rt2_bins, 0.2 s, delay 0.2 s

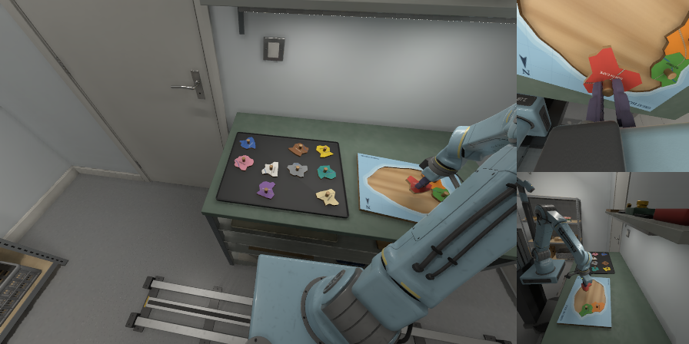R 446 -304 92, 0 0 -100, 47 -88 0, 13. Base. Camera 14 194 637, 61 8 -79, 13 -99 0

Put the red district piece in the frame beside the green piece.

0 118 102 118 128 128 123 253 128 128 128
